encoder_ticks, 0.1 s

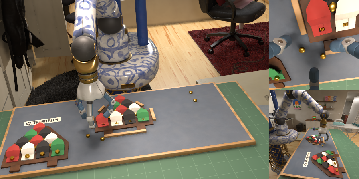R joints 14 36 4 89 -3 54 -58, 563 -99 68, 0 1 -100, 66 75 1, 65, tips 0 -49 147, 31 18 139, -32 18 139. Torso joints 529. Base. Camera 1541 -43 707, -87 7 -49, 12 99 -8
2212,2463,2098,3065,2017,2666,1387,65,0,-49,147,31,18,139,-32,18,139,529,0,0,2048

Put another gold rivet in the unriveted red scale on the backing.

2212,2476,2084,3051,2026,2665,1428,45,0,-37,139,21,12,132,-22,12,133,529,0,0,2048
